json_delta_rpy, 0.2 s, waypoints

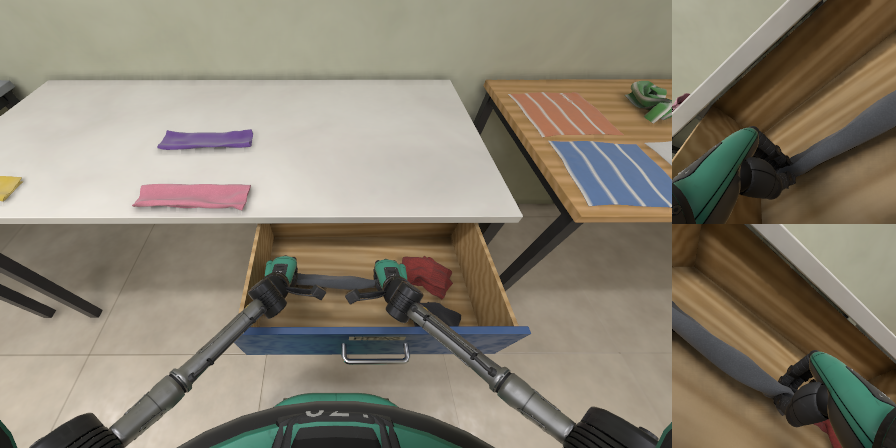R 449 -121 642, 12 0 -99, 99 0 12, 0, tips 17 42 122, 22 56 126, 5 52 125, -13 47 122, -28 49 109. L 460 123 641, 13 0 -99, -99 0 -13, 0, tips 16 -38 125, 22 -53 126, 3 -49 126, -12 -47 122, -28 -49 109. Base. Head 0 49. Camera 104 0 1358, 61 0 -79, 0 -100 0

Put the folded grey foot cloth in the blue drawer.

{"right": {"position": {"x": -3.9, "y": -1.0, "z": -1.3}, "thumb": {"thumb_x": 3.3, "thumb_y": 31.0, "thumb_z": -18.0}, "index": {"index_x": -3.0, "index_y": -22.5, "index_z": -10.5}, "middle": {"middle_x": 0.4, "middle_y": -11.6, "middle_z": -6.1}, "ring": {"ring_x": 0.1, "ring_y": 0.6, "ring_z": -0.1}}, "left": {"position": {"x": -3.9, "y": 0.0, "z": -1.3}, "thumb": {"thumb_x": 4.5, "thumb_y": -41.8, "thumb_z": -22.9}, "index": {"index_x": -3.1, "index_y": 24.8, "index_z": -11.9}, "middle": {"middle_x": 2.2, "middle_y": 12.6, "middle_z": -7.3}, "little": {"little_x": -0.1, "little_y": 0.1, "little_z": 0.0}}, "base": {"forward": 0.0, "left": -0.2, "turn_left": 0.0}}
